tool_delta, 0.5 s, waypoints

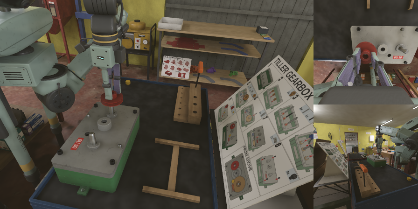R -122 304 488, 0 100 0, -17 1 -99, 27. Base. Camera 480, 3 58 81, 100 -6 0

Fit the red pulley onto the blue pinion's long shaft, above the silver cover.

R497504501500500500474 B500500500
